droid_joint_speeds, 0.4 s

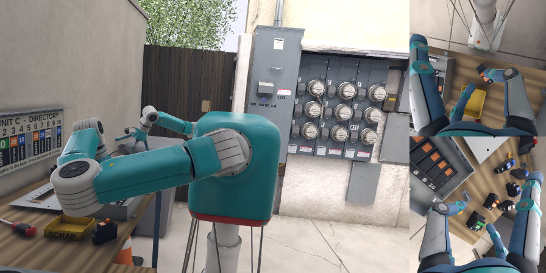R joints 40 66 -25 112 -123 94 -60, 501 -395 194, 43 -12 -89, 12 -97 19, 52, tips 0 -34 123, 94 0 111, 0 31 123, -94 0 111. L joints 66 38 -51 102 -84 99 -137, 385 102 174, -27 -20 -94, -83 54 13, 24, tips 0 23 121, 95 0 109, 0 -14 119, -95 0 109. Torso joints 501. Base. Camera 33 899 521, 8 -98 -17, -99 -10 9

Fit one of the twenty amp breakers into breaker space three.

[0.00, 0.00, 0.00, 0.00, 0.00, 0.00, 0.00, 0.57, 0.000, 0.000, 0.000, -0.003, 0.000, 0.002, 0.000, 0.000, 0.000, 0.003, 0.000, 0.002, 0.09, -0.15, -0.46, -0.34, -0.11, 0.01, -0.35, 0.71, 0.000, -0.003, 0.001, -0.001, 0.000, 0.000, 0.000, -0.008, 0.003, 0.001, 0.000, 0.000, 0.001, 0.000, 0.000, 0.000]
